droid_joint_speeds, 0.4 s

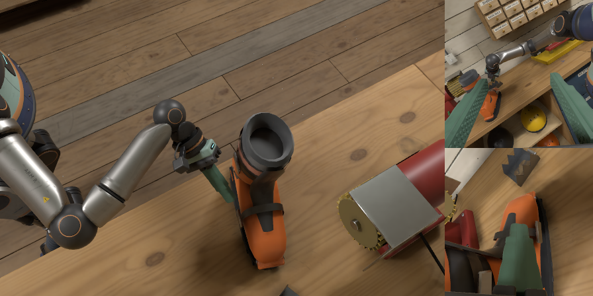R joints 31 72 -21 107 -153 104 141, 434 -580 174, 24 -72 -65, -66 37 -66, 0. L joints 57 28 -17 92 -48 90 -62, 389 81 391, -35 -93 -7, -87 35 -35, 80. Torso joints 382. Camera 140 -890 1130, 31 38 -87, 85 -53 7

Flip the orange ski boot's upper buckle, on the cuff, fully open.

[1.06, -0.16, -0.83, -0.14, -0.11, 0.43, 0.48, 1.00, 0.00, 0.00, 0.00, 0.00, 0.00, 0.00, 0.00, 0.00, -0.001]
